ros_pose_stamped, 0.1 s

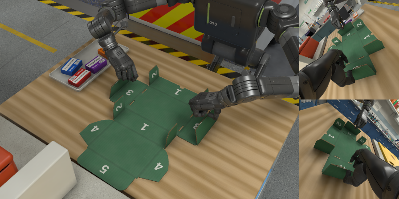R 551 -178 65, 2 7 -100, 19 98 7, 16, tips 17 27 103, 17 72 108, 6 44 74, -10 40 66, -21 39 60. L 557 161 65, 2 -7 -100, -15 99 -7, 16, tips 16 -27 103, 17 -72 108, 6 -44 74, -10 -40 66, -22 -39 59. Base. Camera 1329 466 953, -58 -40 -71, -56 83 0
right_pose: {position: {x: 0.5507, y: -0.1779, z: 0.0649}, orientation: {x: 0.097, y: 0.995, z: 0.033, w: 0.005}}
right_gripper: {position: 0.0162}
right_thumb: {thumb_x: 0.0167, thumb_y: 0.0267, thumb_z: 0.1031}
right_index: {index_x: 0.0166, index_y: 0.0724, index_z: 0.1077}
right_middle: {middle_x: 0.0060, middle_y: 0.0435, middle_z: 0.0741}
right_ring: {ring_x: -0.0096, ring_y: 0.0403, ring_z: 0.0663}
right_little: {little_x: -0.0215, little_y: 0.0391, little_z: 0.0597}
left_pose: {position: {x: 0.5570, y: 0.1606, z: 0.0646}, orientation: {x: -0.075, y: 0.997, z: -0.035, w: 0.006}}
left_gripper: {position: 0.0162}
left_thumb: {thumb_x: 0.0163, thumb_y: -0.0269, thumb_z: 0.1033}
left_index: {index_x: 0.0166, index_y: -0.0725, index_z: 0.1076}
left_middle: {middle_x: 0.0060, middle_y: -0.0438, middle_z: 0.0741}
left_ring: {ring_x: -0.0098, ring_y: -0.0400, ring_z: 0.0659}
left_little: {little_x: -0.0215, little_y: -0.0392, little_z: 0.0594}
base: {forward: 0.0000, left: 0.0000, turn_left: 0.000}

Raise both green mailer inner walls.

right_pose: {position: {x: 0.5535, y: -0.1423, z: 0.0441}, orientation: {x: 0.097, y: 0.995, z: 0.034, w: 0.002}}
right_gripper: {position: 0.0187}
right_thumb: {thumb_x: 0.0167, thumb_y: 0.0237, thumb_z: 0.1061}
right_index: {index_x: 0.0167, index_y: 0.0728, index_z: 0.1076}
right_middle: {middle_x: 0.0060, middle_y: 0.0438, middle_z: 0.0742}
right_ring: {ring_x: -0.0096, ring_y: 0.0403, ring_z: 0.0665}
right_little: {little_x: -0.0214, little_y: 0.0391, little_z: 0.0599}
left_pose: {position: {x: 0.5581, y: 0.1260, z: 0.0439}, orientation: {x: -0.075, y: 0.997, z: -0.036, w: 0.003}}
left_gripper: {position: 0.0184}
left_thumb: {thumb_x: 0.0183, thumb_y: -0.0239, thumb_z: 0.1063}
left_index: {index_x: 0.0171, index_y: -0.0731, index_z: 0.1074}
left_middle: {middle_x: 0.0060, middle_y: -0.0438, middle_z: 0.0742}
left_ring: {ring_x: -0.0098, ring_y: -0.0400, ring_z: 0.0660}
left_little: {little_x: -0.0214, little_y: -0.0392, little_z: 0.0597}
base: {forward: 0.0001, left: 0.0000, turn_left: 0.000}
